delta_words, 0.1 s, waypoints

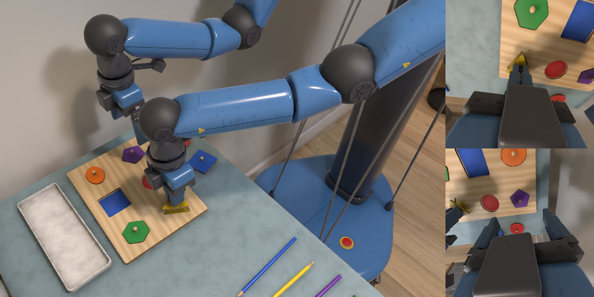R -205 591 580, 0 100 0, -66 0 75, 94. L -99 652 431, 0 100 0, -63 1 78, 7. Camera 1477, 0 76 65, 100 0 0

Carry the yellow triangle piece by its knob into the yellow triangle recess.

R right 0 L right 1 down 16 tipaway 0 close 6
